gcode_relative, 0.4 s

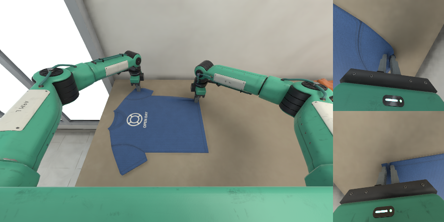R 678 -179 814, 0 1 -100, -100 1 0, 12. L 772 177 814, 0 0 -100, 100 -1 0, 12. Base. Head 0 52. Camera 130 0 1407, 61 0 -79, 0 -100 0

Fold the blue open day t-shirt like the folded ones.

T1 G91 G1 X-5.9 Y0.0 Z0.0 A0.0 B-0.1 C0.0 S6.4
T2 G91 G1 X-6.4 Y-0.7 Z0.0 A-0.1 B0.3 C0.0 S5.9
